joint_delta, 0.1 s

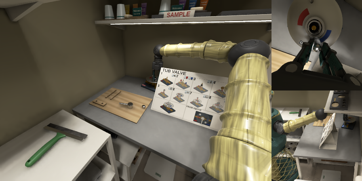R joints 145 56 26 82 119 82 57, 749 -616 120, 0 0 -100, -77 -64 0, 29. Torso joints 464. Base. Head -30 31. Camera 128 -47 496, 74 -43 -52, -51 -86 0

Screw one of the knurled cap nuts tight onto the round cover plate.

R500500502497500503486500 B500500500
